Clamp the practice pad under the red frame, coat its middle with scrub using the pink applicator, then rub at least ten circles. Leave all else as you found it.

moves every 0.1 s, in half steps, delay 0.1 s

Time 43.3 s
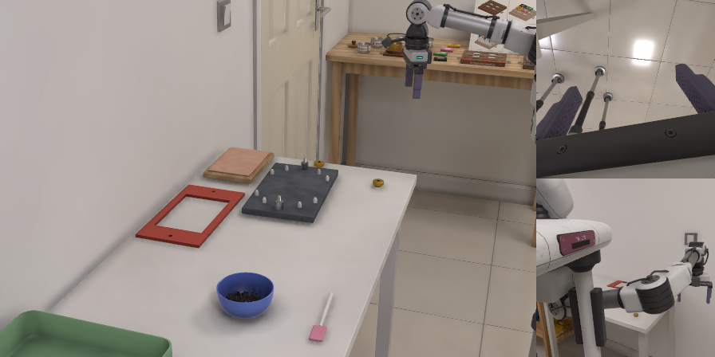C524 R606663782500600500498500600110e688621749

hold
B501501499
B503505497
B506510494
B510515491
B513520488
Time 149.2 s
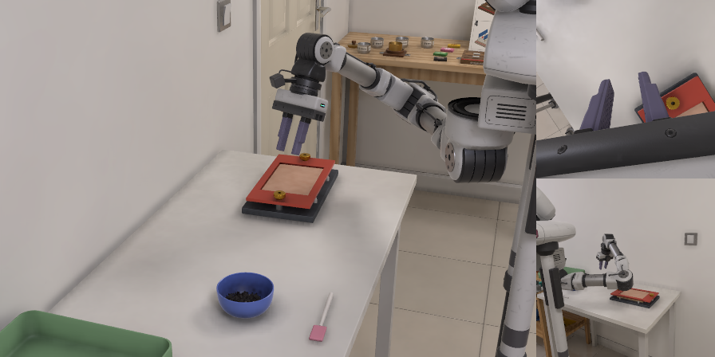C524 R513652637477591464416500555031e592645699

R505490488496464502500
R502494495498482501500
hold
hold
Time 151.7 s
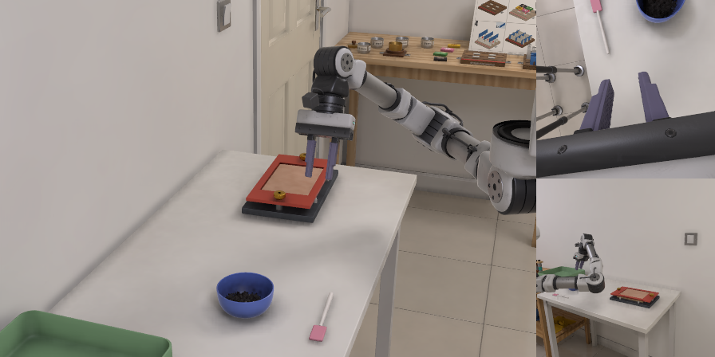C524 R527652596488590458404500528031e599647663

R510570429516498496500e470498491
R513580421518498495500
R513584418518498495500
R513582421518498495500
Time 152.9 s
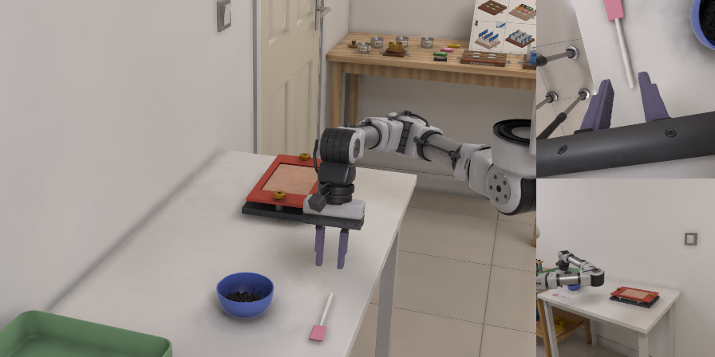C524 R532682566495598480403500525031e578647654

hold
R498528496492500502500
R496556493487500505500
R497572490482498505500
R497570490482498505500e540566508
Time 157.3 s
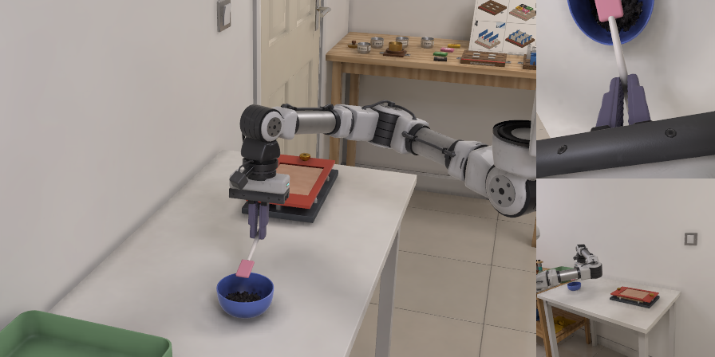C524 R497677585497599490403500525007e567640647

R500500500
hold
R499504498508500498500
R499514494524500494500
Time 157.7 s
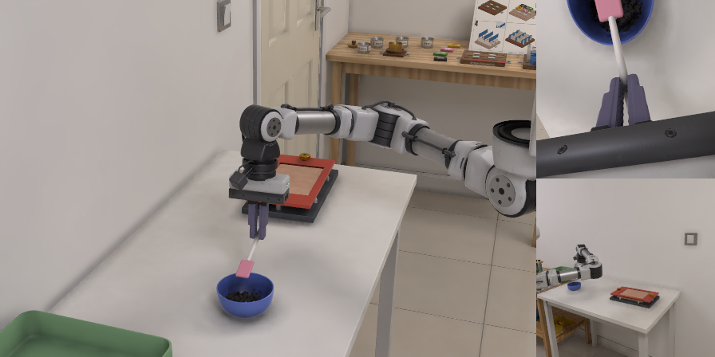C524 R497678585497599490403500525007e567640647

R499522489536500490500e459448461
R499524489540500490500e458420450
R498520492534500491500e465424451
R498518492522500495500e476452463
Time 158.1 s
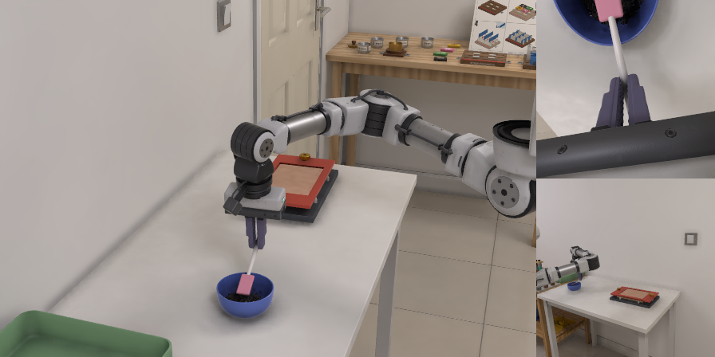C524 R497682583503599515403500525007e560630640

R496520493510500497500e483480477
R497522495504500498500
R500518496502500499516
R501510497
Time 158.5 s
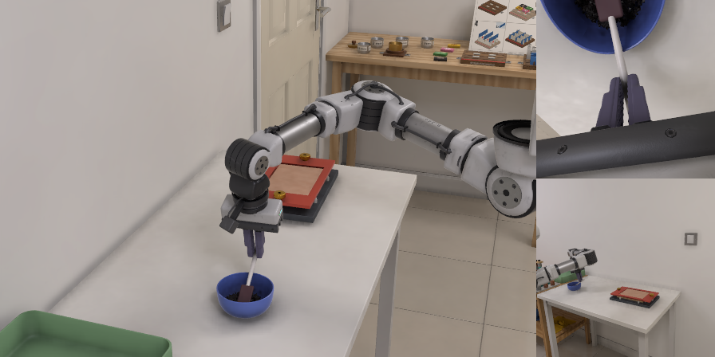C524 R496686582506597522403500525007e556624634

hold
hold
hold
hold
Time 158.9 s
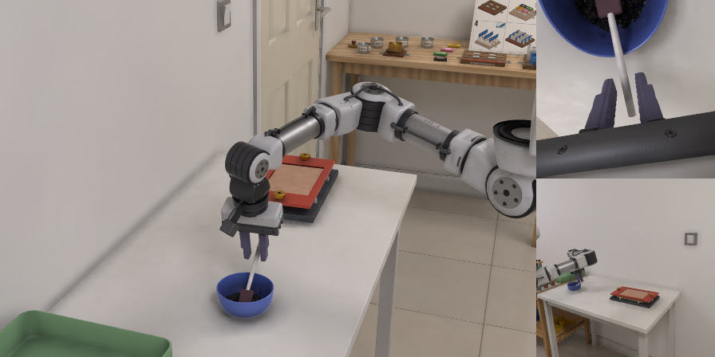C524 R496687582506597523403500525023e555624634

R500502500488500504500
R500506500470500507500
R500508504450500513500
R500508504436500516500e581578581
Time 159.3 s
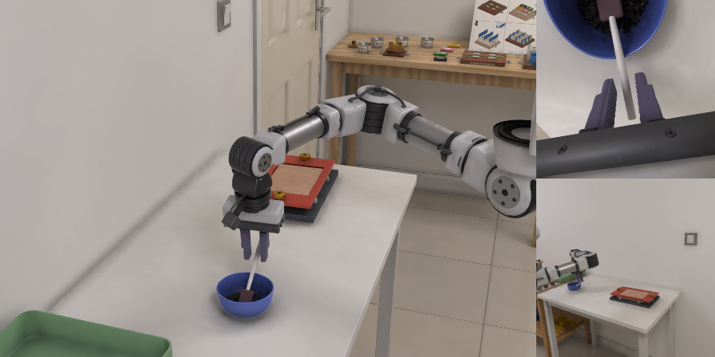C524 R496688582502600509403500525023e558627638

R500506504428500518500e590596577
R501504502428500518500
R501502502434500517500
R502500504445500516500e563598521
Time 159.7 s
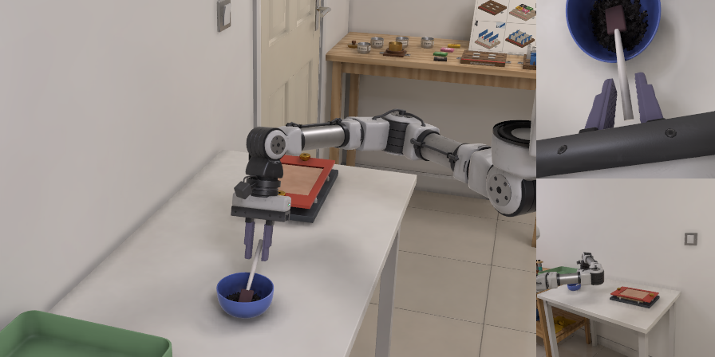C524 R497689582490591460403500525023e576646653

R500498504463500511477
hold
hold
hold
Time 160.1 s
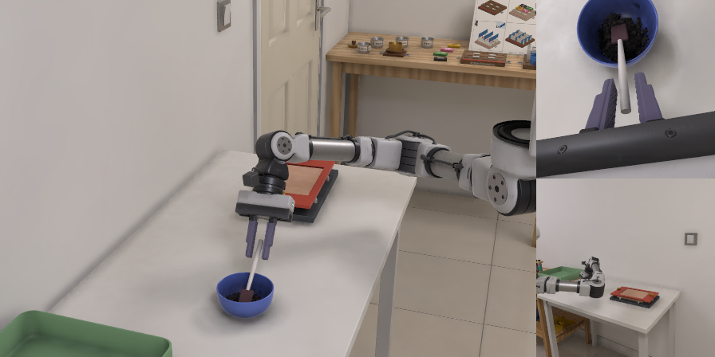C524 R497688583485579441403500525015e585661656

hold
hold
hold
hold
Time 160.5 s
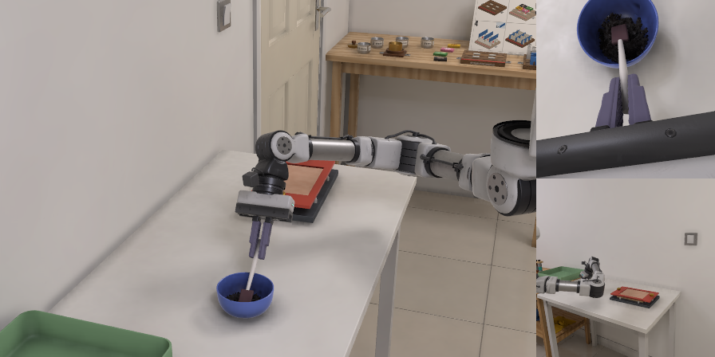C524 R497688583485579441403500525008e585661656

R499486494508500498500
R497468490518500495500
R498458488524500494500
R498454492522502495500
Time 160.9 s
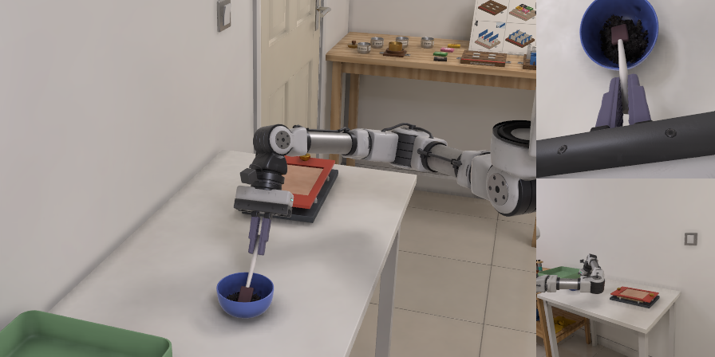C524 R496684582487584448403500525008e582656656

R500440500e481442494
R503426510e496450500
R515438537496510500500e529470516
R529464568492520502500
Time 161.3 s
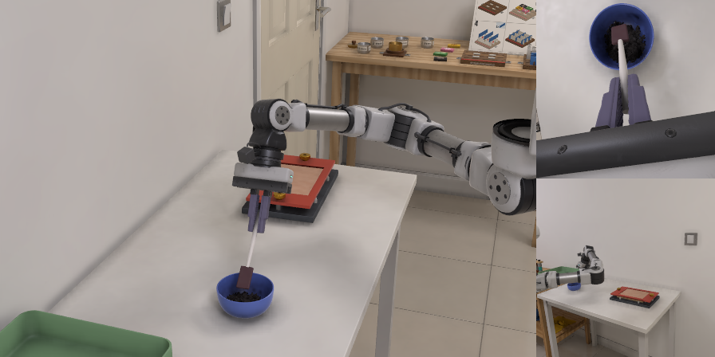C524 R497671583487588454403499526008e578644655

R539488595488530504500
R545506607487534505500e618540539
R548516613485536506500e625542531
R549518614486536507500e626546519
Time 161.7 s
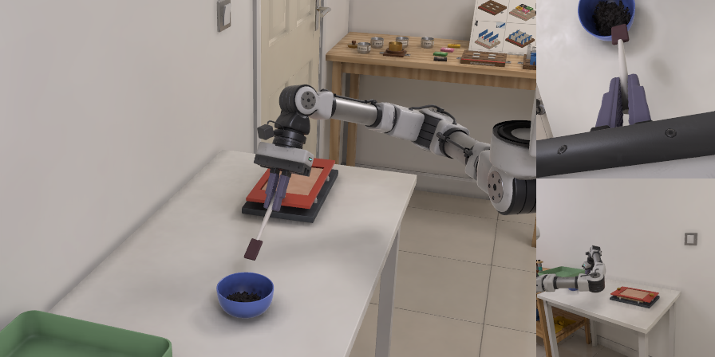C524 R505669603474583451412500547008e597648662

R547518615489536508500e620546509
R547516615489536508500e617544499
R548518617489536508500e608546490
R548516617489536510500e602546482
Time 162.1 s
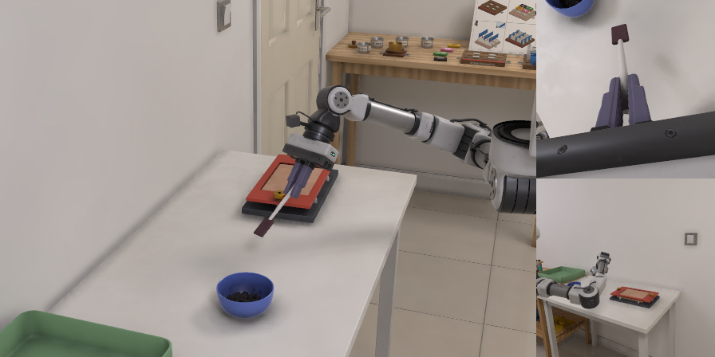C524 R515673627456577453427500568008e622657664

R548516617492536511500e592544476
R547516618492538511500e581540473
R547516620492538511500e573538471
R549516619493536513500e569536468
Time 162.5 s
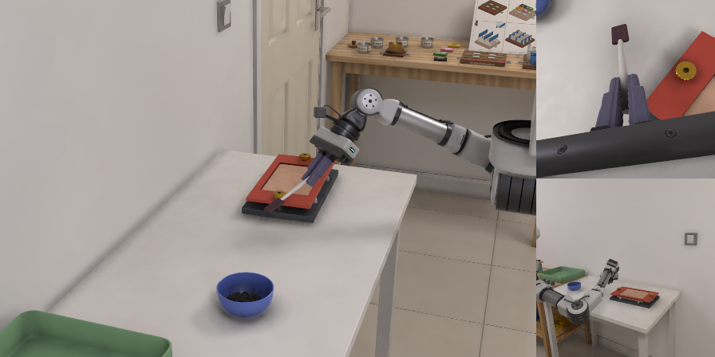C524 R525676652439569462448500585008e642667660

R549516619494536514500e557536467
R548516617496536514500e547534469
R543514606497532511500e536528474
R537512587498528510500e525522480
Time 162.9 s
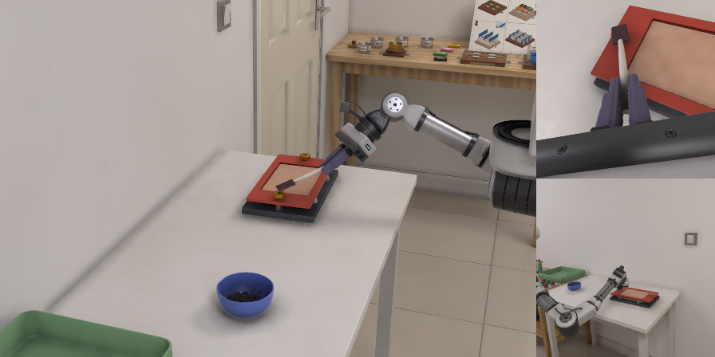C524 R535679676424561477471500596008e655674653

R526508563499520507500e517516484
R517504541498514505500e511508490
R509502520
hold
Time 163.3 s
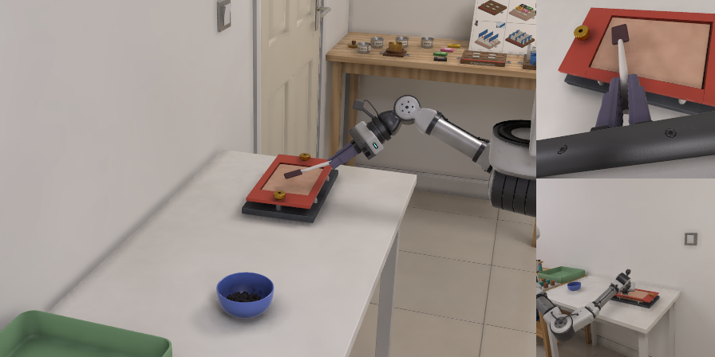C524 R540681688419557487484501599008e658678650

hold
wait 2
R500516500502500499500
R501530502
R501534502
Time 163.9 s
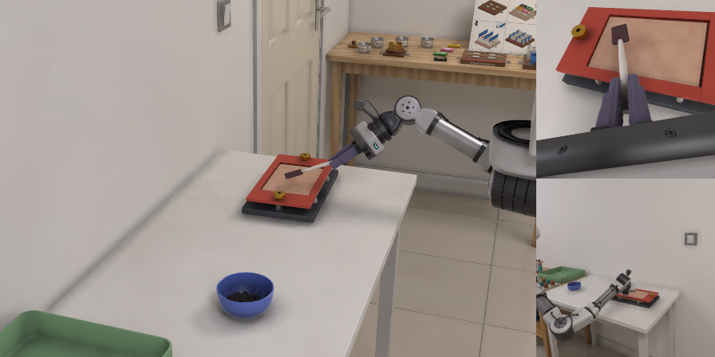C524 R540682689419558487484500599008e659678649

R501528502
R504518512502500499500
R509508525501500497500
R516504548501502493500
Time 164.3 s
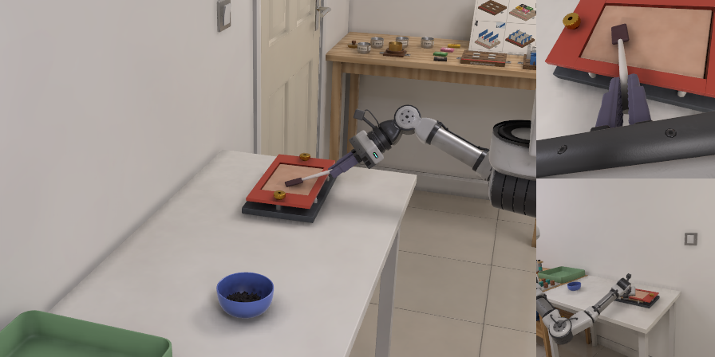C524 R540687689419557487484500599008e658682648

R520500564502502492500e489468522
R522500572502502495500e487466523
R520498568502502495500
R517500554502502495500
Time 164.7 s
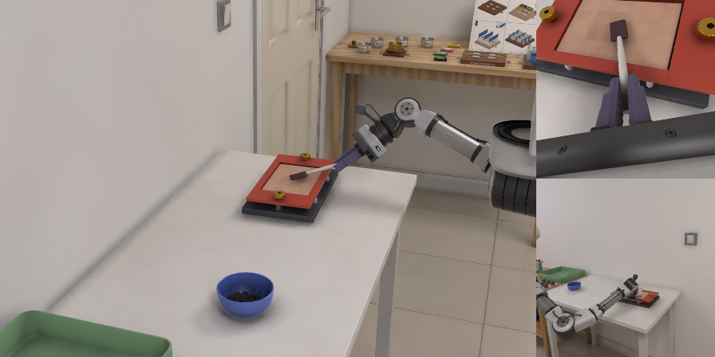C524 R544688701421560488484500599008e656677651

R509500534502500495500
R502502508502500495500
R495502482501502493500
R486502453501502493500
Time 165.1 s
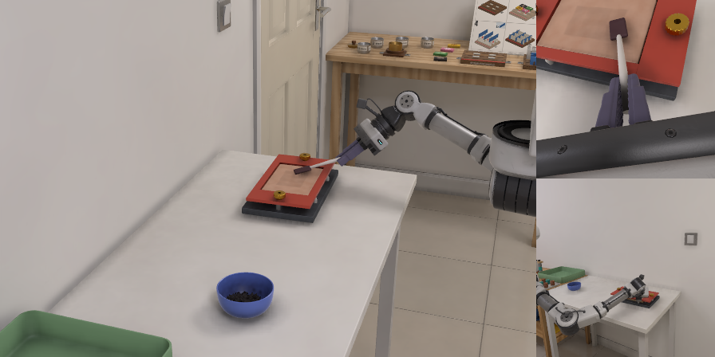C524 R547688709423563488484499599008e653674654

R480504436501500493500e518504491
R479502430502498495500e519500492
R480502432500498496500e515498494
R484500445500498496500
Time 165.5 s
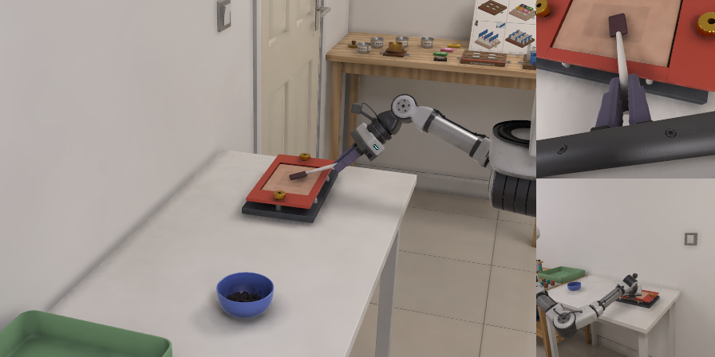C524 R543688697426566490485499599008e657674652

R490500464499498494500
R498500492499498494500
R506502520500498496500
R515504546502500495500
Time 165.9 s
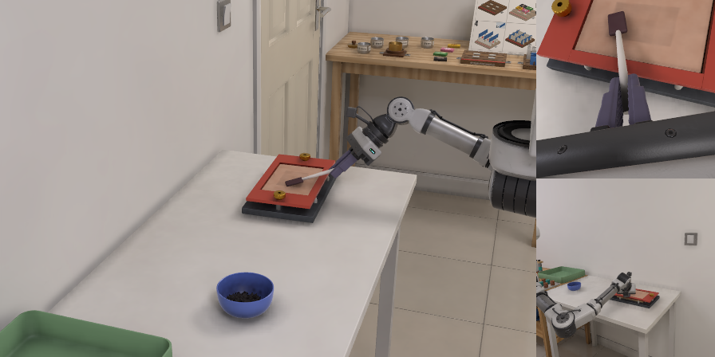C524 R541688690428569489484500599008e658673652

R520502564502502495500
R522500572502502492500e484470517
R520498568e483468518
R517500554502502495500
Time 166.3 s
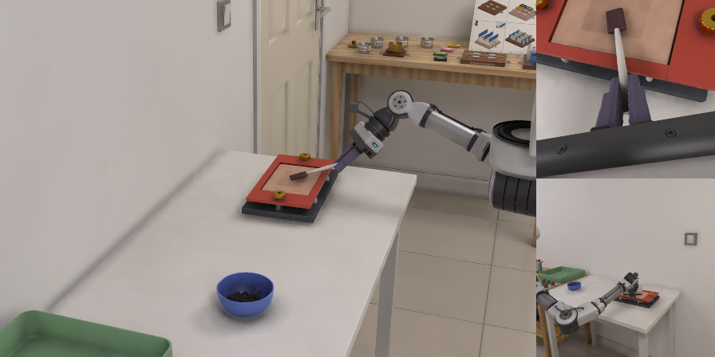C524 R545688701431571489484500599008e655670655

R512500535502502495500
R502502508502502495500
R495502482502502495500
R487502455502500495500
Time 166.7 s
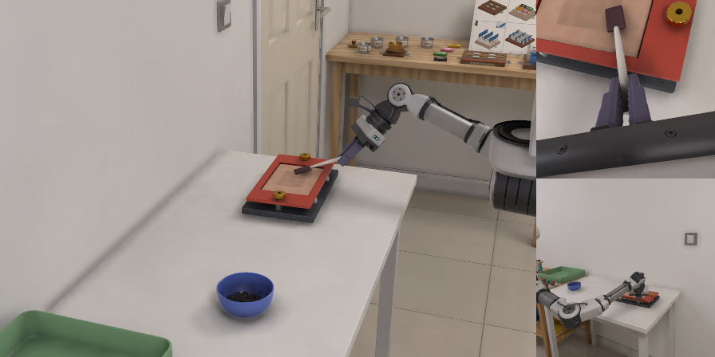C524 R547688709433574490485500599008e652666657

R482502437501500493500
R479502430501500493500e513498495
R479502430e510496497
R483500446500498496500e506494499
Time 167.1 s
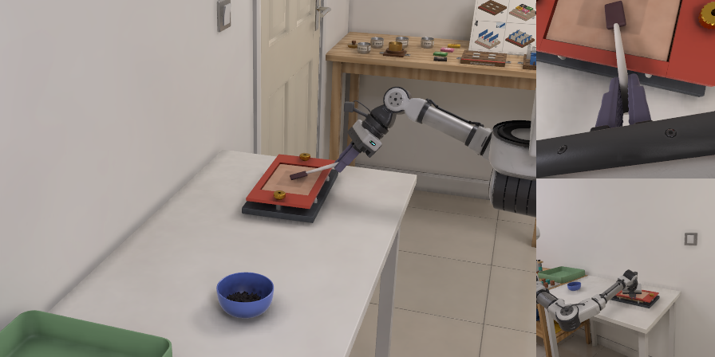C524 R544689697436577492486499599008e655667656

R491500466500498496500
R499500494500498496500
R508502519500500496500
R515502546501500493500
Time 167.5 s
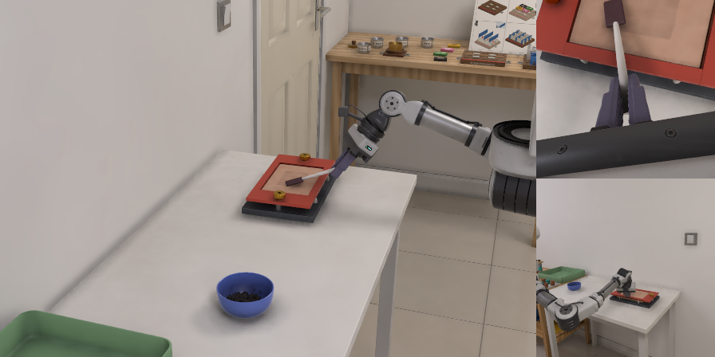C524 R542689690438578491485499599008e656666655

R520500564501500493500
R521500570502502495500e482476514
R520500568502502495500e481478512
R517500554e481480512
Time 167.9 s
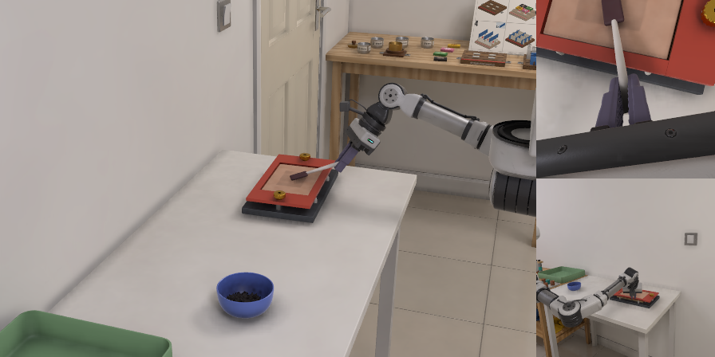C524 R545689701442581491484500599008e652663658

R510500536500500496500
R504500507502500495500
R494500480502500495500
R487502455502500495500
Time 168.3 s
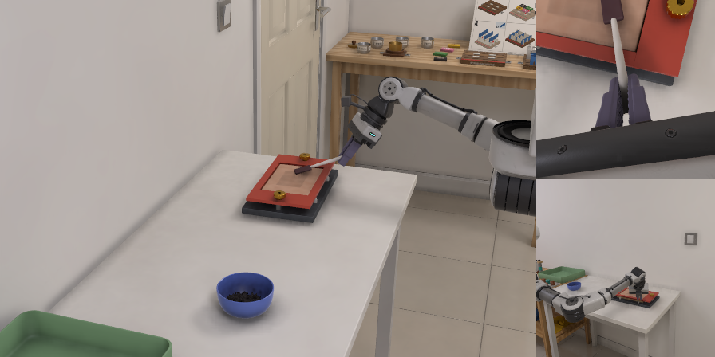C524 R548689709444583491484500599008e650659659

R481502438502500495500
R479502430502500495500e512498496
R480502432500500496500e508494498
R484502445499500494500
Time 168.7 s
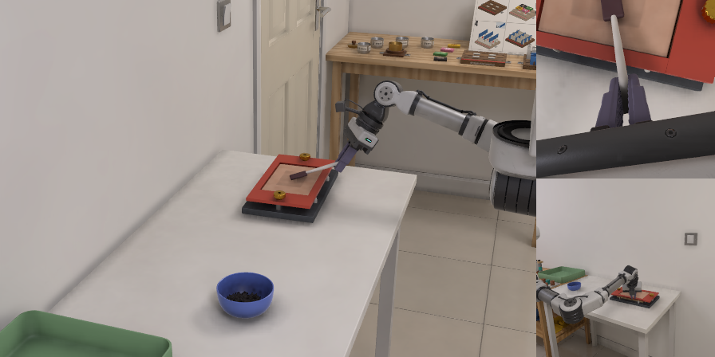C524 R544689698448585493485499599008e652660659

R490500464
R499500494500498496500
R506500520500498496500
R515500546501500493500
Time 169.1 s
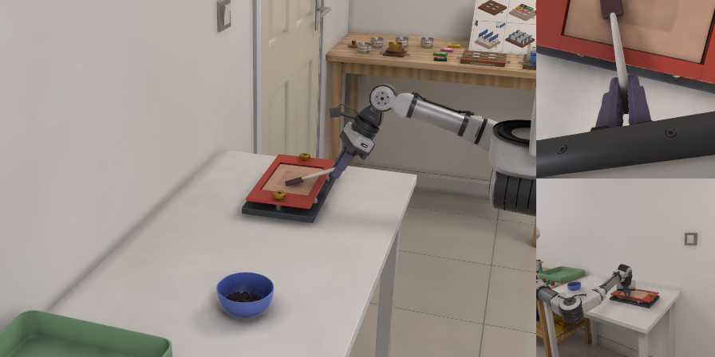C524 R542689690450586493485499599008e652659659

R520500564e484484508
R524500571502502495500e484482508
R522500567502500495500e482480509
R517500554502500495500
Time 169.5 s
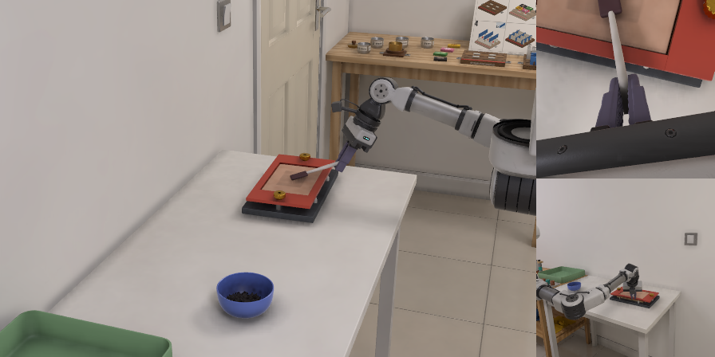C524 R546689702454588493484500599008e649656660

R510500536502500495500
R502500508503502494500
R497502486502502492500
R496502484
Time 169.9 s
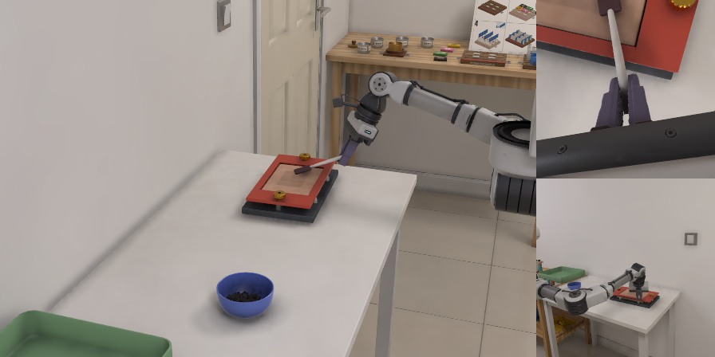C524 R548689709457590494484499599008e646653662

hold
hold
hold
R493502470500500496500
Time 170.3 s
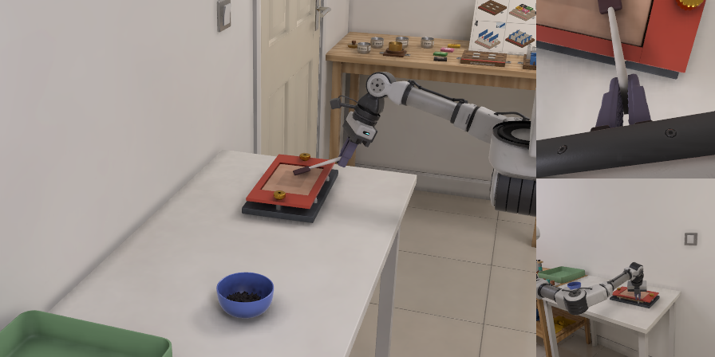C524 R548689707459591494485499599008e646653662

R483502441
R478502428502498495500e508494498
R480500432502498495500e506490499
R485500447499500494500e498492501
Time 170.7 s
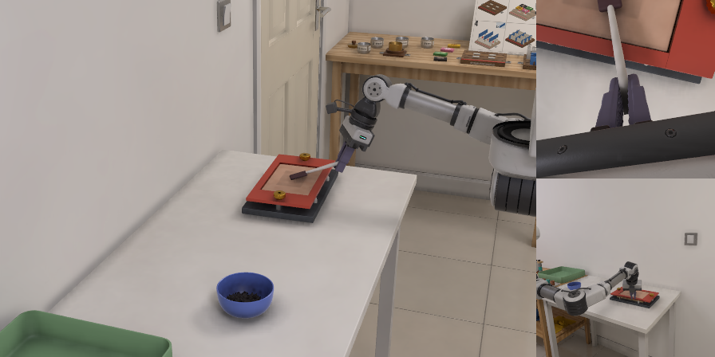C524 R545689698461592495485499599008e647653661

R491500466500500496500e496494502
R499502494500500496500
R508502519500500496500
R515500546499500494500
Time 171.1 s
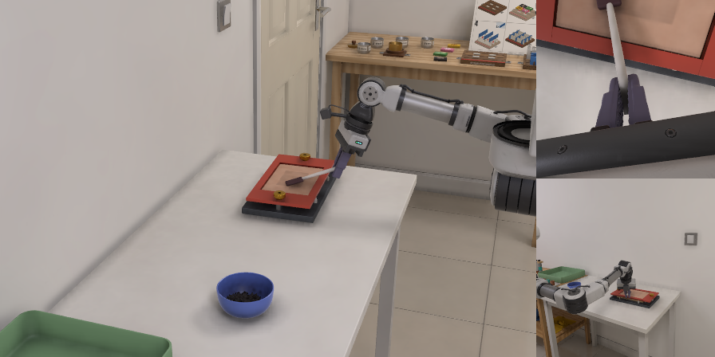C524 R543689690465593495485499599008e647651661

R519500562501500493500
R521500570502500495500e485482506
R520500568503500496500
R518498556502502495500
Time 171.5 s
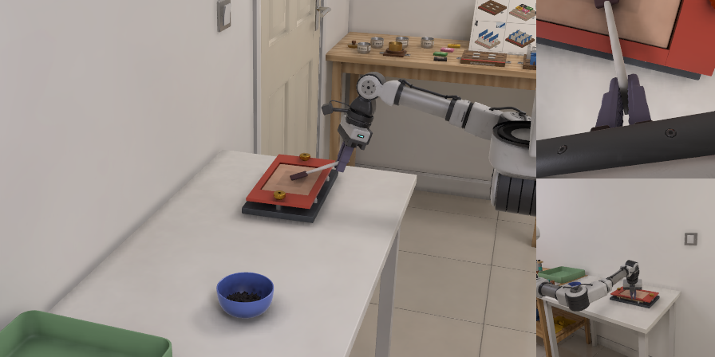C524 R547690702469595495484500599008e644649663

R512498535502502495500
R503500505502500495500
R495502482502500495500
R488502456502500495500
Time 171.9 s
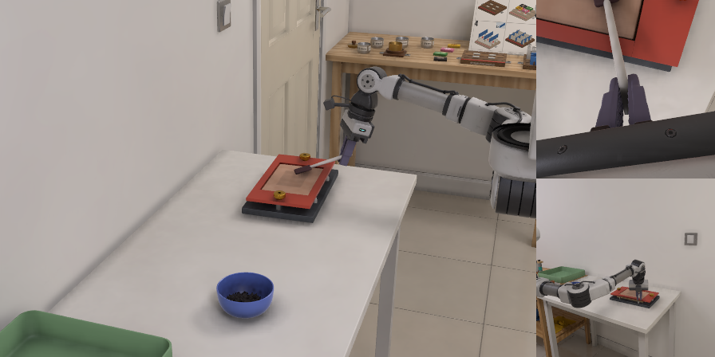C524 R549689709472596496485500599008e641647663

R482502437502500495500
R480502429500500496500e508490498
R480500432500498496500e500492500
R484500448500498496500e494494501
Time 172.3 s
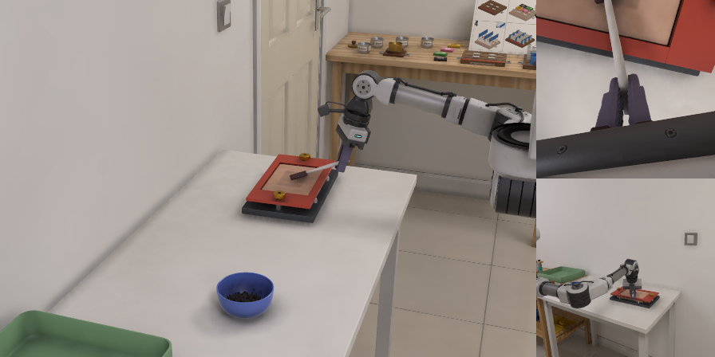C524 R546690698475597497485499599008e643647663

R490502464500500496500e490496503
R498500492499500494500
R507502517499500494500
R515500546
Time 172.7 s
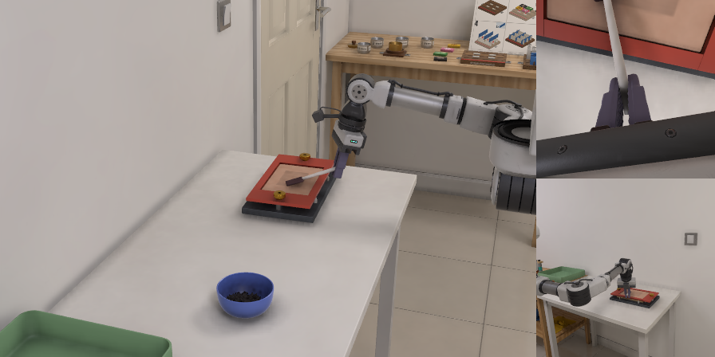C524 R544690690478598497485499599008e642645663

R520500564502500495500
R522500572502500495500e486486503
R520500568502500495500
R517500554502502495500
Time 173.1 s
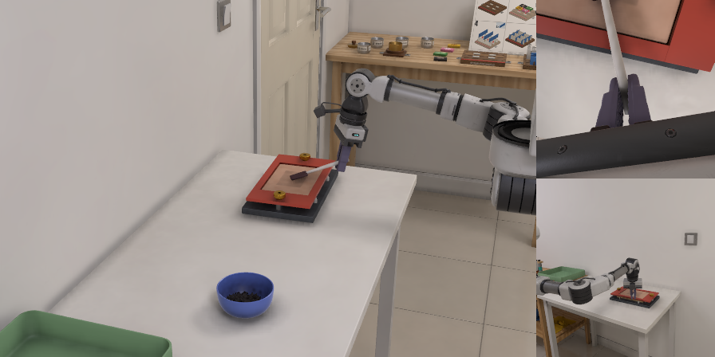C524 R548690702482598497484500599008e639644664

R512498535502502495500
R504500507502500495500
R495500482502500495500
R487502455502500495500
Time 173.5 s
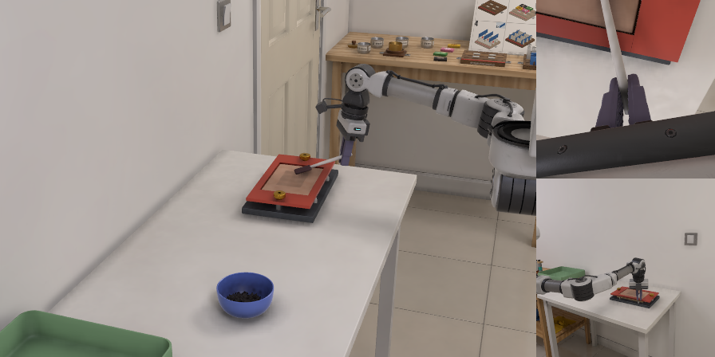C524 R550690709486599498485500599008e636642665

R482500437502500495500e506496499
R480500429500500496500e506494499
R480500432500500496500e502492499
R484502445500500496500e494492501
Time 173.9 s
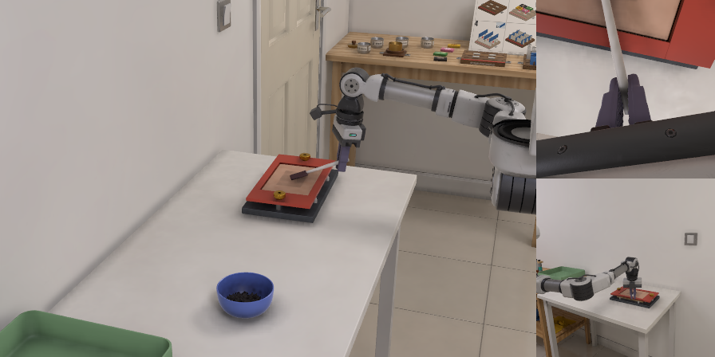C524 R547689698489599499485499599008e637641664

R490502464499498494500
R499498494499498494500
R506500520500500496500
R515502546500500496500
